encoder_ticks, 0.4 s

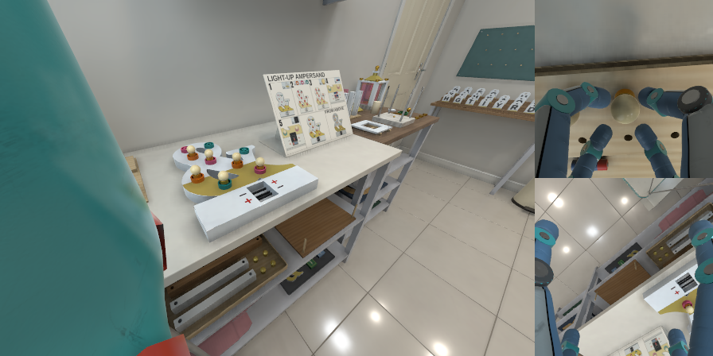R joints 99 16 -53 88 98 -109 5, 351 48 383, 0 0 -100, 0 100 0, 126, tips 0 -73 123, 72 0 123, 0 72 123, -72 0 123. L joints -45 58 44 58 -105 79 -26, -38 809 55, 0 0 -100, 78 63 0, 36, tips 0 25 122, 24 0 122, 0 -24 122, -23 0 122. Torso joints 527. Base. Head 52 34. Camera 131 69 319, 51 65 -57, 78 -62 0
3177,2225,1440,3053,3161,808,2108,126,0,-73,123,72,0,123,0,72,123,-72,0,123,1538,2711,2545,2707,858,2943,1757,36,0,25,122,24,0,122,0,-24,122,-23,0,122,527,0,0,2048,2635,2439

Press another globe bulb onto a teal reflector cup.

3178,2223,1440,3049,3161,807,2107,126,0,-73,123,72,0,123,0,72,123,-72,0,123,1566,2708,2521,2675,850,2924,1743,37,0,26,123,27,0,123,0,-27,123,-27,0,124,527,0,0,2048,2633,2437
